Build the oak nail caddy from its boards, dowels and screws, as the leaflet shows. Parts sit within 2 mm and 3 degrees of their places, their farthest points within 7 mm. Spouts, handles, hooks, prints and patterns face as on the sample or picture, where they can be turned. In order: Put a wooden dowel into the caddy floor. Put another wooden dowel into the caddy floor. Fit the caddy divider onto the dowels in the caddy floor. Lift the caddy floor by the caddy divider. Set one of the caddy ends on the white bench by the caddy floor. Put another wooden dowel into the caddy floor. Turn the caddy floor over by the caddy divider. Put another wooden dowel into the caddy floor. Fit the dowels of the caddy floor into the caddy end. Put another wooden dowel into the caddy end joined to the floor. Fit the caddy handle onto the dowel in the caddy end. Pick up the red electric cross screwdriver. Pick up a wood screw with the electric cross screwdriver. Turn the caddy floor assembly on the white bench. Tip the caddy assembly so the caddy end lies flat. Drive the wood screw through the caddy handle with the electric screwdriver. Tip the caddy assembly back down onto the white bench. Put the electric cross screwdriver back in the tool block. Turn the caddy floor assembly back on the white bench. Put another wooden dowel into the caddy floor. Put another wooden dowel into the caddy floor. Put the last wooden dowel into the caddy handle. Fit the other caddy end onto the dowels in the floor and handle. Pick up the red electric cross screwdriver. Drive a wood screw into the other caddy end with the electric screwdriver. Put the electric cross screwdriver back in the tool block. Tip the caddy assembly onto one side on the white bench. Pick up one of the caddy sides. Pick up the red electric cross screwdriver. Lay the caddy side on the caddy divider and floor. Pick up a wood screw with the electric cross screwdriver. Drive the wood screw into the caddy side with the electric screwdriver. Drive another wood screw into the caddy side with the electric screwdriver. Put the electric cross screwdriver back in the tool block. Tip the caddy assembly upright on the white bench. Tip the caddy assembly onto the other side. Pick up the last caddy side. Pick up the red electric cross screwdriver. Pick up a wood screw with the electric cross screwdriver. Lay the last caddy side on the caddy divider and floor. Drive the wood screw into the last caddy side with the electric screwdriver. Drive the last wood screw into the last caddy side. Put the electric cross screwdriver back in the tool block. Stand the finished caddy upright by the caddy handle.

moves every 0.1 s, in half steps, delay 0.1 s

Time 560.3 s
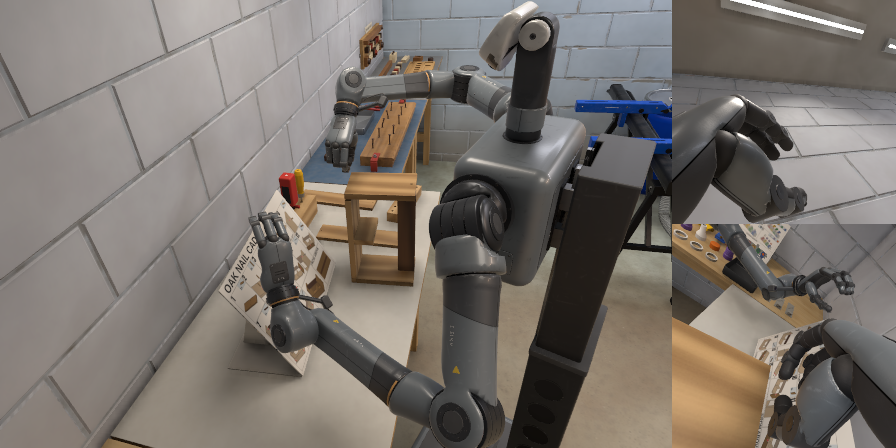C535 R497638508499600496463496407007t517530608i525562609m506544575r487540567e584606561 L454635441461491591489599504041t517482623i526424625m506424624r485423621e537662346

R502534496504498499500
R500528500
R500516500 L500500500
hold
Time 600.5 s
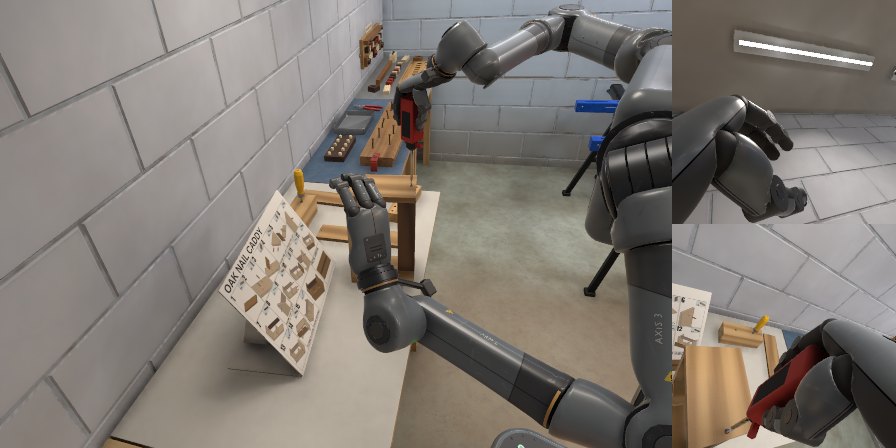C535 R536604500494600505438493578035t517520623i526571625m506572624r486567620e631567529 L499598409461491591489599505041t517482623i526424625m506424624r485423621e582626314

hold
hold
hold
hold
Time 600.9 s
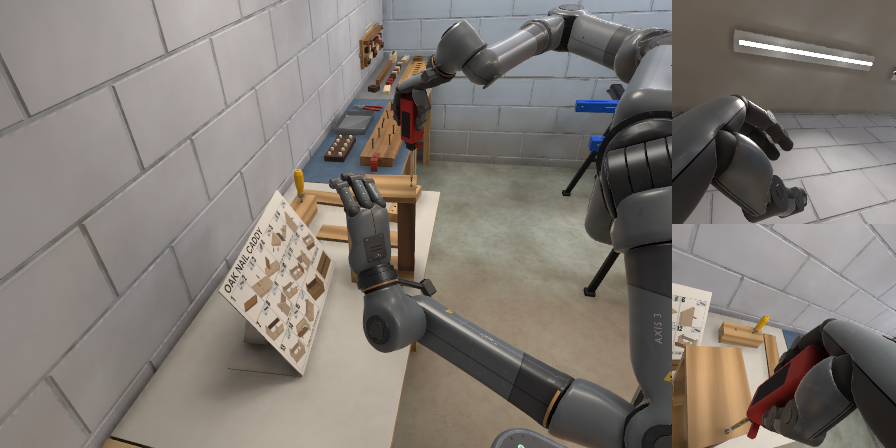C535 R536604500494600505438493578035t516520623i526571625m506572624r486567620e631567529 L499598409461491591489599505041t517482623i526424625m506424624r485423621e582626314

hold
hold
hold
hold
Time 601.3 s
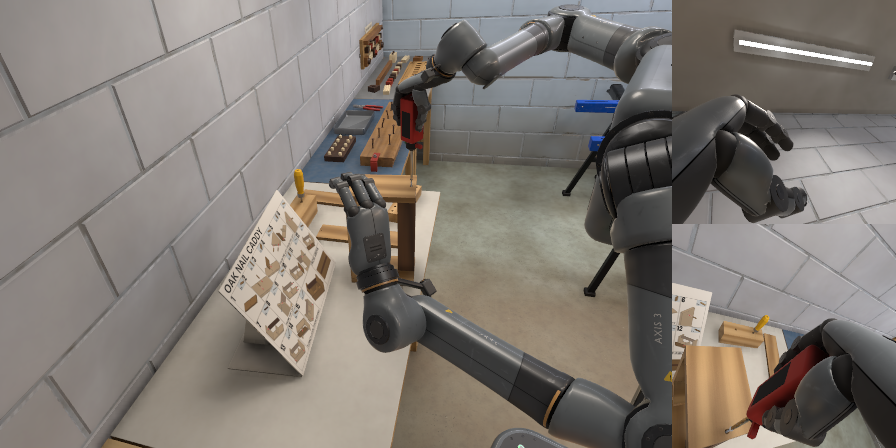C535 R536604500494600505438493578035t516520623i526571625m506572624r486567620e631567529 L499598409461491591489599504041t517482623i526424625m506424624r485423621e582626314

hold
hold
hold
hold
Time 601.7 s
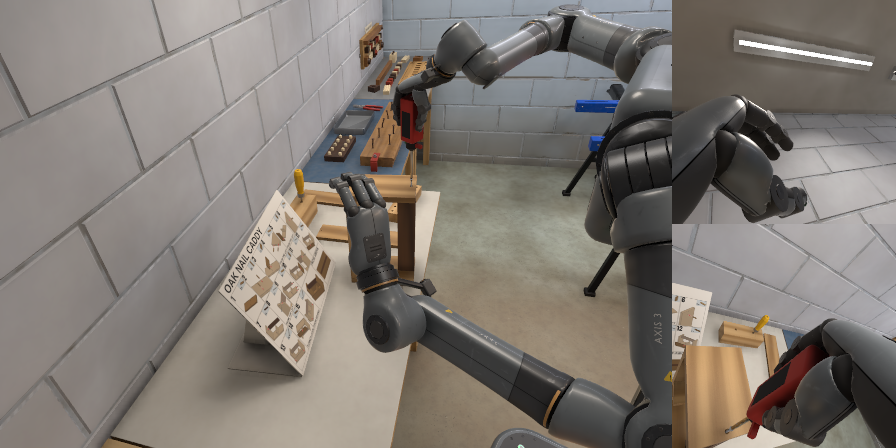C535 R536604500494600505437493578035t516520623i526571625m506572624r486567620e631567529 L499598409461491591489599504041t517482623i526424625m506424624r485423621e582626314

Rr500494498
hold
hold
hold
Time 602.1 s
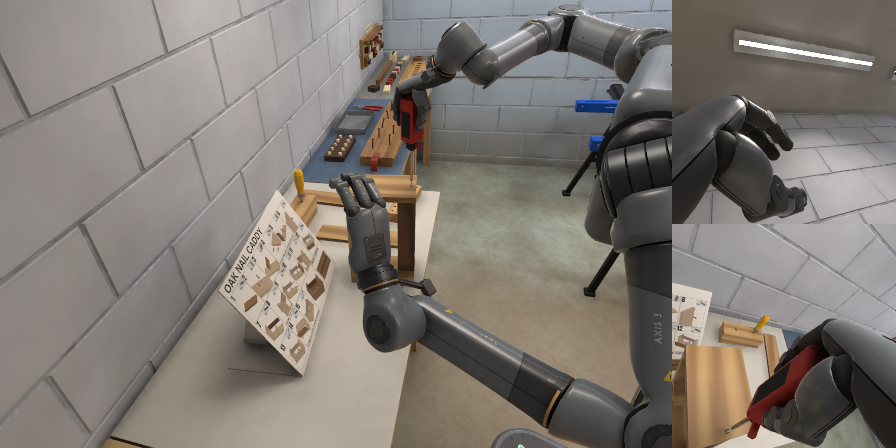C535 R536604500494600505437493578035t516520623i526571625m506572624r486567620e631567529 L499598409461491591489599504041t517482623i526424625m506424624r485423621e582626314

hold
Rr499494499
hold
hold
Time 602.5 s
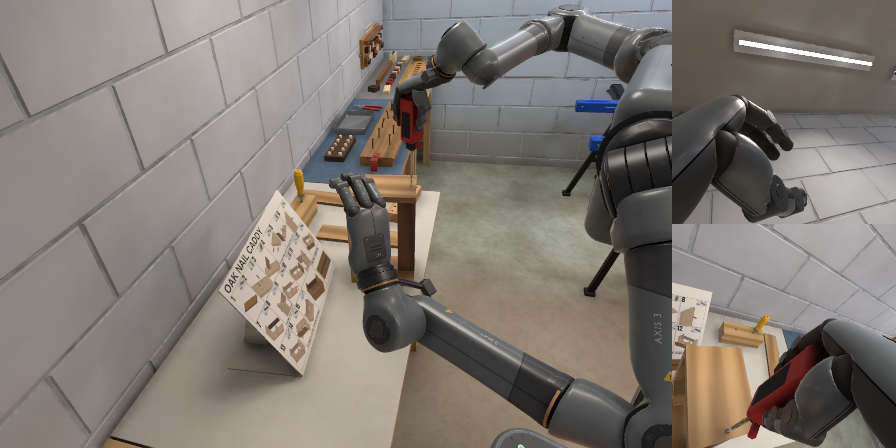C535 R536604500494600505437493578035t516520623i526571625m506572624r486567621e631567529 L499598409461491591489599504041t517482623i526424625m506424624r485423621e582626314

hold
hold
hold
hold
